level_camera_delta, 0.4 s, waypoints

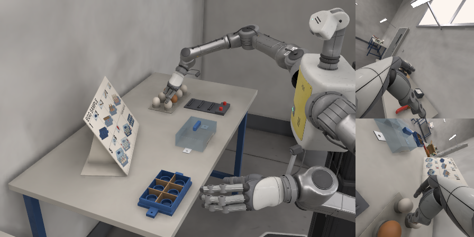R -40 866 1792, -43 90 9, -25 -2 -97, 30, tips 13 19 134, 17 83 135, 7 47 80, -11 44 72. L 100 563 696, -85 26 46, 52 27 81, 104, tips 9 10 133, 25 -112 135, 7 -113 135, -11 -113 131. Base. Camera 936, 0 48 88, 100 -1 0

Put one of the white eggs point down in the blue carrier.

R500518500500500500501t500500500i500500500m500500500r500500500 L500500500m500500500 B500500500
